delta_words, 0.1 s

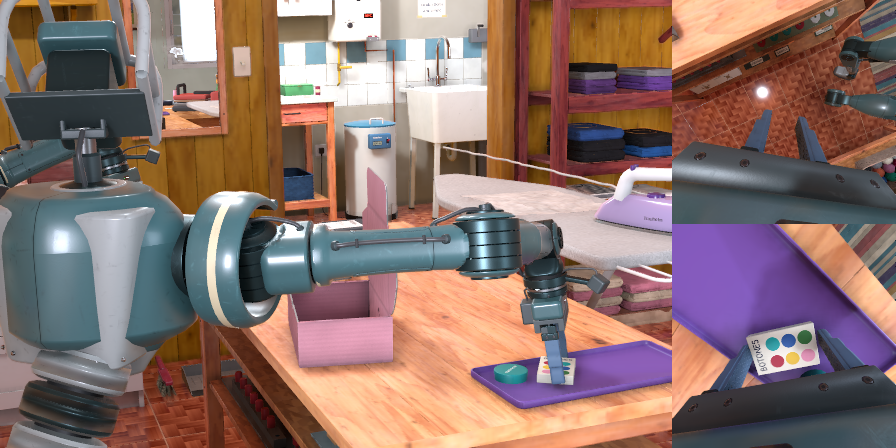R 346 557 1516, 16 99 -5, -27 -1 -96, 90. L -401 394 1851, 24 97 -7, -30 0 -95, 35. Base. Camera 577, -1 20 98, 100 3 0

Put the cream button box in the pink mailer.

R right 0 close 1 B500500500
